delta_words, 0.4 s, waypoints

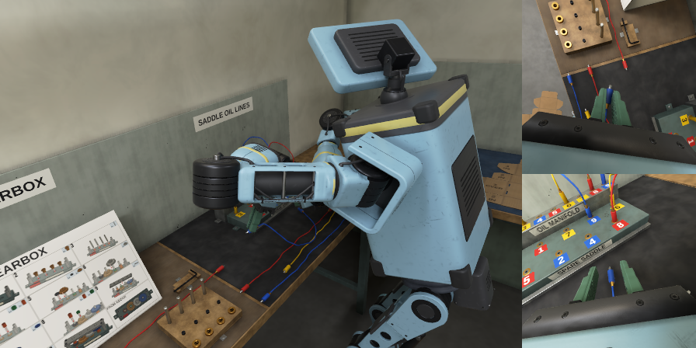R 111 710 1174, -36 57 74, 90 0 44, 40. L -73 587 849, -39 91 -15, -35 1 94, 11. Base. Camera 760, -3 44 90, 100 8 0

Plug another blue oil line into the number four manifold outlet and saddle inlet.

R left 2 down 35 cw 1 close 19 L right 0 close 11 B500500500
